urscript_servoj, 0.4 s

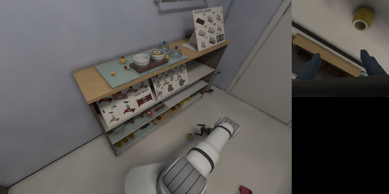R joints 61 96 56 -113 -49 -1, 495 -457 177, 63 30 -72, -74 51 -44, 78. Torso joints 159. Camera 4 137 1194, 71 -11 -70, -16 -99 0
servoj([1.0579, 1.6821, 0.9705, -1.9695, -0.8527, -0.0136])
rq_move(74)
set_torso([0.159])

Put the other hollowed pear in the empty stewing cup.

servoj([1.0458, 1.6783, 0.9964, -1.8902, -0.7988, -0.3773])
